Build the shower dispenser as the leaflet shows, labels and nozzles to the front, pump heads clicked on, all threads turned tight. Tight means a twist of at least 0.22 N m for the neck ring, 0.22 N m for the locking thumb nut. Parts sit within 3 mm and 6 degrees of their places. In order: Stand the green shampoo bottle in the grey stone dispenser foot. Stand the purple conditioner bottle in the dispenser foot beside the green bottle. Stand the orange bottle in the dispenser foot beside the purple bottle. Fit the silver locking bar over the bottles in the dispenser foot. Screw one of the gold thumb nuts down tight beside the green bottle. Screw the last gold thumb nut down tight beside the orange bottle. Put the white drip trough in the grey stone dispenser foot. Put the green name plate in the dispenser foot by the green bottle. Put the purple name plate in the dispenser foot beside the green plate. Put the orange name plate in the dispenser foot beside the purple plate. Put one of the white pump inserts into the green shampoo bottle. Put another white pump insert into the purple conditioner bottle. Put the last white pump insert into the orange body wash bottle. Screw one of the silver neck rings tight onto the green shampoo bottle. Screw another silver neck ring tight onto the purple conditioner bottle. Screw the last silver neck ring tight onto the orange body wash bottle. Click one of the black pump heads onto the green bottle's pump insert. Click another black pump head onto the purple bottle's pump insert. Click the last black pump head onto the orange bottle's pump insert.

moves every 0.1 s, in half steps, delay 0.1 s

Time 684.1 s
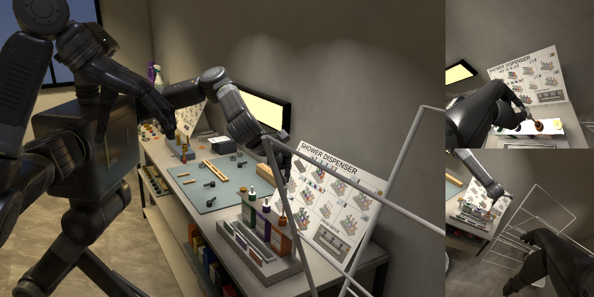C522 R461548386500600500597500525096t515488623i521606624m504606625r487607622l472604602e410565352 L542615465520598495434510426000t515464624i516446626m506455563r490457556l478458551e493556523

L498548502
L498548502e504524494
L500548502e502520492
L498548502
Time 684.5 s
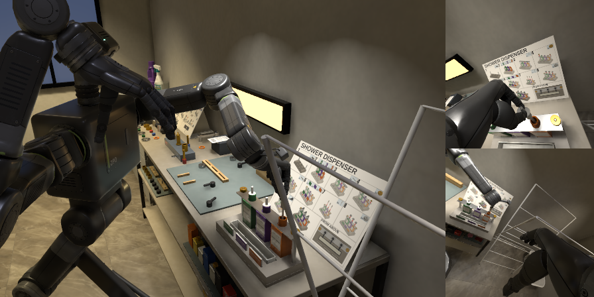C522 R461548386500600500597500525096t515488623i521606624m504606625r487607622l472604602e410565352 L542626465520598495434510426000t515464624i516446626m506455563r490457556l478458551e495561522

L498548504
L498548504
L500546502
L500540502
